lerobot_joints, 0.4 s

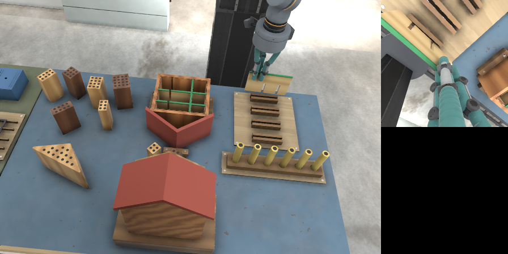R joints 49 -78 39 130 -2 11 -62, 416 19 933, 1 1 -100, 100 -5 1, 11. Torso joints 873. Base. Camera 1177 -196 1666, -58 0 -81, -8 100 6
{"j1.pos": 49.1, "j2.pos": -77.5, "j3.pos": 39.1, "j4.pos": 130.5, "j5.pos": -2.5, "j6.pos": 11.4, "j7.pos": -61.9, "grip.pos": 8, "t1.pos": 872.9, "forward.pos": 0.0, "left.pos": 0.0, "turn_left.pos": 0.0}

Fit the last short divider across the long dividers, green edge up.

{"j1.pos": 55.4, "j2.pos": -66.8, "j3.pos": 27.9, "j4.pos": 131.6, "j5.pos": -5.8, "j6.pos": 22.8, "j7.pos": -53.8, "grip.pos": 0, "t1.pos": 872.8, "forward.pos": 0.0, "left.pos": 0.1, "turn_left.pos": 0.0}
